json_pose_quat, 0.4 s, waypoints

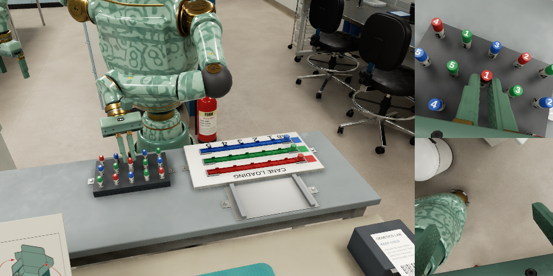R 320 -431 966, 0 0 -100, 0 -100 0, 110. L 528 222 905, 47 46 -75, 70 -71 0, 11. Base. Camera 1077 692 1457, -75 -32 -57, -39 92 0
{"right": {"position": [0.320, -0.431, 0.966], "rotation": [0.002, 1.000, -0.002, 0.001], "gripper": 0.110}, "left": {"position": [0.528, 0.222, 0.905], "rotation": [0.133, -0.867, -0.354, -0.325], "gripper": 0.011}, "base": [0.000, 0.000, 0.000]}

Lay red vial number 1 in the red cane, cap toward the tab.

{"right": {"position": [0.319, -0.431, 0.966]}, "left": {"position": [0.520, 0.241, 0.950], "rotation": [0.085, -0.854, -0.430, -0.279], "gripper": 0.000}}
